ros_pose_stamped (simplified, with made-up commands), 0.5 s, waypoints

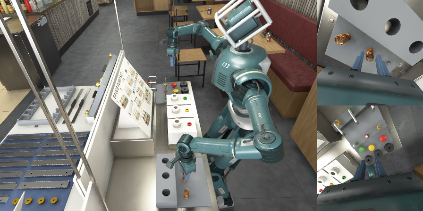R 363 -319 262, 0 0 -100, -34 -94 0, 27. L 347 416 59, 0 0 -100, 36 -93 0, 35. Base. Camera 418 992 913, 4 -79 -61, -100 0 -6
right_pose: {position: {x: 0.3628, y: -0.3190, z: 0.2622}, orientation: {x: -0.985, y: 0.173, z: 0.001, w: 0.000}}
right_gripper: {position: 0.0271}
left_pose: {position: {x: 0.3474, y: 0.4160, z: 0.0594}, orientation: {x: -0.983, y: -0.182, z: -0.001, w: 0.001}}
left_gripper: {position: 0.0345}
base: {forward: 0.0000, left: 0.0000, turn_left: 0.000}

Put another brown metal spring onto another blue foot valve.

right_pose: {position: {x: 0.3630, y: -0.3187, z: 0.2624}, orientation: {x: -0.985, y: 0.173, z: 0.001, w: 0.000}}
left_pose: {position: {x: 0.3474, y: 0.4160, z: 0.0634}, orientation: {x: -0.983, y: -0.182, z: -0.001, w: 0.001}}
left_gripper: {position: 0.0003}
base: {forward: 0.0006, left: -0.0003, turn_left: 0.000}
